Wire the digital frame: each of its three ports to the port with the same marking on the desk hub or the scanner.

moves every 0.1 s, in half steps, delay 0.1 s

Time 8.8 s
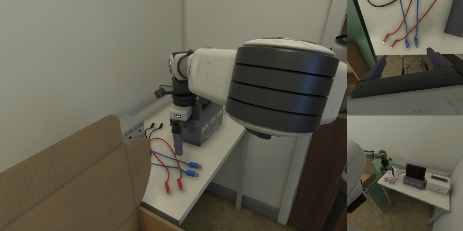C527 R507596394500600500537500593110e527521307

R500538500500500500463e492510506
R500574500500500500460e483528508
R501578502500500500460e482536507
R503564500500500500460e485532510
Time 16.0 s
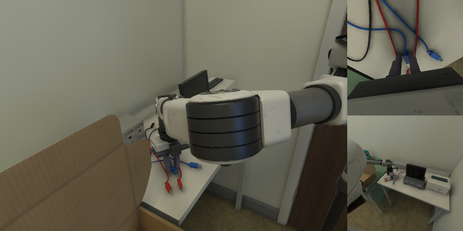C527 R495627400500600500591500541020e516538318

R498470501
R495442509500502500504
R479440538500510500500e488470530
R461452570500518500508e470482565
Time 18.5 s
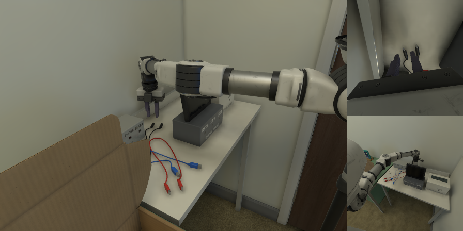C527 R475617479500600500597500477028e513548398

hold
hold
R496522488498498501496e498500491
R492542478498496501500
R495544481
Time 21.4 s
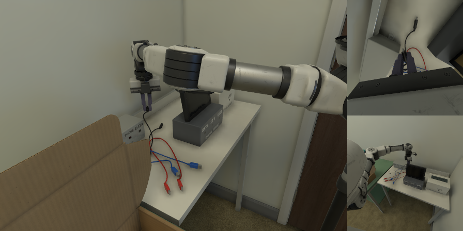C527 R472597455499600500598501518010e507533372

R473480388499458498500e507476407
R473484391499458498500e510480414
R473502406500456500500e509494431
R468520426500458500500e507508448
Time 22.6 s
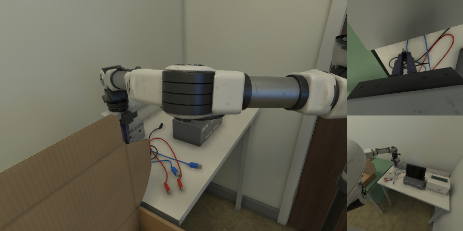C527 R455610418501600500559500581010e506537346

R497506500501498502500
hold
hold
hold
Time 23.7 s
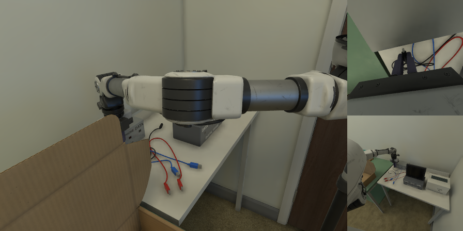C527 R450614413502600499556500583010e506539346

R478514482e499512508
R484506500
R491500505
R497500503
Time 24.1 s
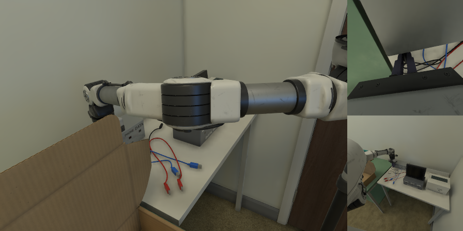C527 R445618409503600498556500583010e506542347

hold
hold
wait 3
R499502506501498502500
R498504510
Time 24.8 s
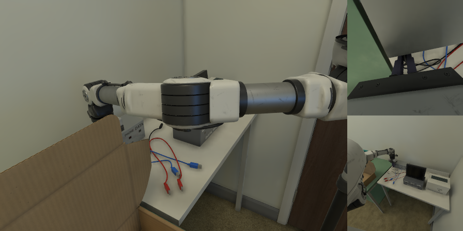C527 R445618409503600498556500583010e506542348

R498504510
R496502508
R490500510501500502500
R484500513
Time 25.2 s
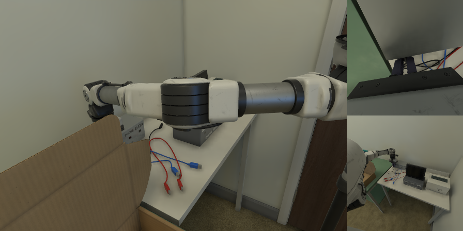C527 R444618410503600498555500583010e506543349

R478502518
R471502521
hold
hold
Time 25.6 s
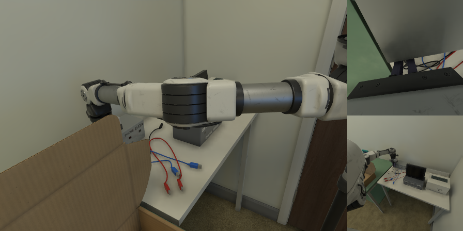C527 R443618411505600496555500584012e505544353

hold
hold
hold
R494500505
R498500501
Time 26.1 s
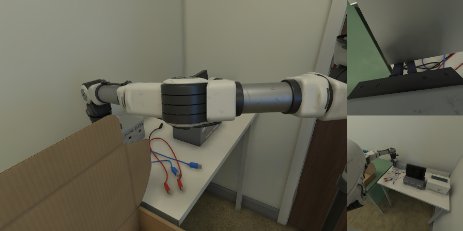C527 R442618412503600498556500583010e505544352

R502500499
hold
R503498500
hold
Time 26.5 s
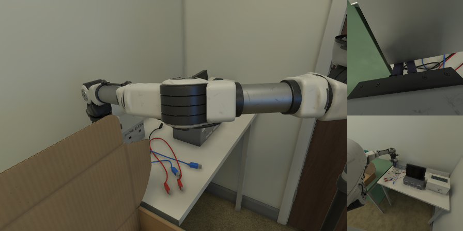C527 R442618412502600499555500583010e505544351

hold
R514500491
R524504485e506490469
R520518486e505498475
R509534492501500502500e503510485
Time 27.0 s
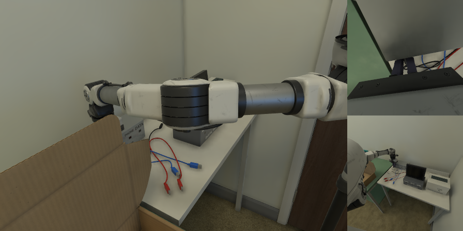C527 R445618410502600499555500583010e506543348

R504538499
R503530500501502502500
R502518499
R502512499501500502500
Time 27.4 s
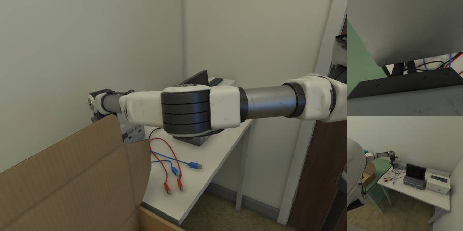C527 R446625410501600500556500583010e506546346

R500508500
R500504500500500500510
R500500500500500500506
hold
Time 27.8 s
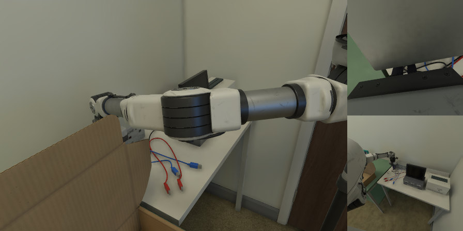C527 R446627409500600500556500583010e506547345

hold
hold
R508502494
R515504490
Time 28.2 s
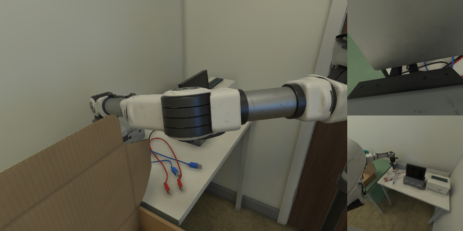C527 R446627409500600500556500583016e506547345

R512502493
hold
hold
R500500500500500500492
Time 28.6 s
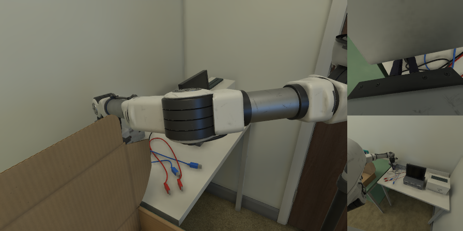C527 R448627408500600500556500583016e506546343

R500500500500500500483
hold
hold
hold
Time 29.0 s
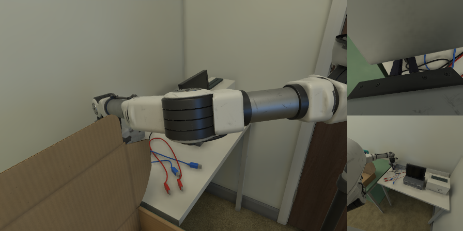C527 R448627408500600500556500583015e506546343

hold
hold
hold
R496476498501500502500
R490454498503500503500e502470493
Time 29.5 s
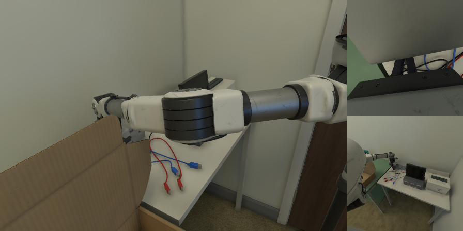C527 R448627408500600500556500583010e506546343

R489450499503498503500
R487464503
R487482506
R489494506
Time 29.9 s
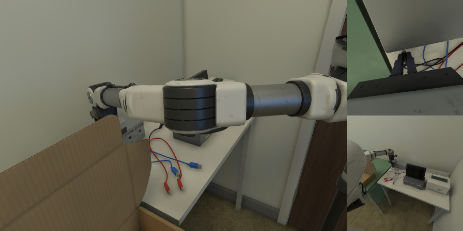C527 R446618408498600502555500584010e507541342

R495500504
R498500501
hold
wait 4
R499502506
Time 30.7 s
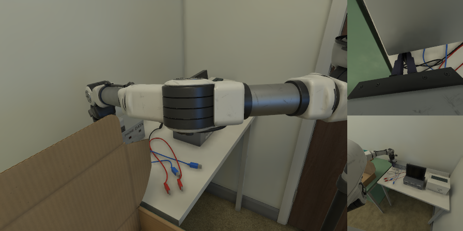C527 R445618409498600502555500584010e506541343

R499502508498502501500
R498502510
R495500507
R491500508
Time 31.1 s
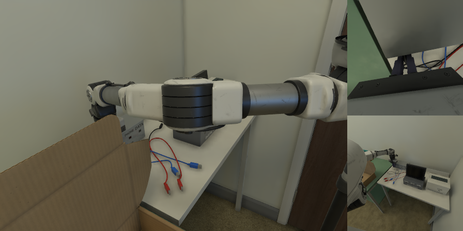C527 R444618411498600501556500583010e506542345

R486500509
R482500512
R477500516
R480502514
